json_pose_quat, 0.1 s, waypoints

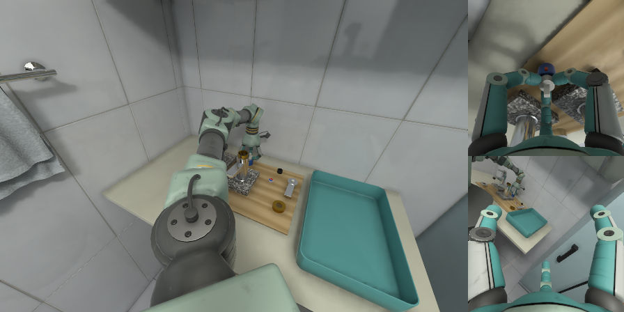R 301 -285 405, 34 94 -7, 94 -33 7, 142, tips 0 -82 147, 71 41 147, -71 41 147. L 347 755 48, 0 0 -100, 54 -84 0, 20, tips 0 19 133, 15 -8 133, -16 -9 132. Base. Head 72 35. Camera 43 93 576, 25 77 -58, 95 -31 0
{"right": {"position": [0.301, -0.285, 0.405], "rotation": [0.374, -0.584, -0.441, -0.570], "gripper": 0.142, "thumb": [0.000, -0.082, 0.147], "index": [0.071, 0.041, 0.147], "middle": [-0.071, 0.041, 0.147]}, "left": {"position": [0.347, 0.755, 0.048], "rotation": [0.001, 0.960, 0.281, 0.000], "gripper": 0.020, "thumb": [0.000, 0.019, 0.133], "index": [0.015, -0.008, 0.133], "middle": [-0.016, -0.009, 0.132]}, "base": [0.000, 0.000, 0.000], "head": [1.259, 0.615]}

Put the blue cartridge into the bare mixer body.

{"right": {"rotation": [0.375, -0.584, -0.440, -0.570]}, "left": {"gripper": 0.004, "thumb": [0.000, 0.008, 0.125], "index": [0.000, 0.001, 0.121], "middle": [0.001, 0.000, 0.120]}, "base": [0.000, 0.000, -0.001], "head": [1.255, 0.615]}
